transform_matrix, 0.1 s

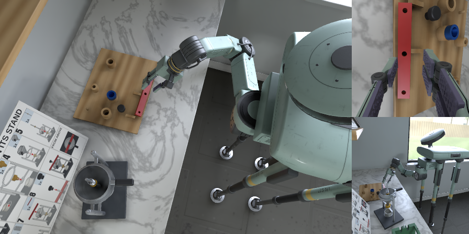R 596 -68 82, 51 27 -82, 84 2 54, 38. Base. Camera 428 382 1045, 4 -34 -94, -97 -26 5
matrix: -0.162 0.843 0.512 0.596 0.964 0.024 0.266 -0.068 0.212 0.537 -0.817 0.082; gripper: 0.038
base: 0.000 0.000 0.000

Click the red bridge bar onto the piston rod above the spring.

matrix: -0.150 0.853 0.500 0.597 0.965 0.017 0.261 -0.068 0.214 0.522 -0.826 0.082
